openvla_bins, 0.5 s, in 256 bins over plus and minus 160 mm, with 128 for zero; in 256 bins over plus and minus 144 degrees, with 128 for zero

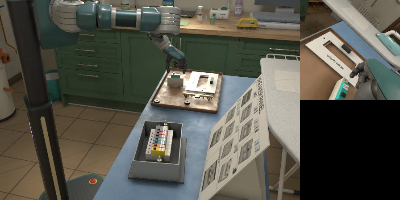R 131 -146 1517, 1 88 48, 99 7 -15, 42, tips 15 8 125, 15 86 126, 6 44 74, -10 40 66, -21 40 59. Base. Camera 695, -1 -88 -48

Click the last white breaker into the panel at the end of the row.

128 139 135 128 128 128 92 128 131 128 128 123 128 128 128 128 128 128 128 128 128 128 128 128 128
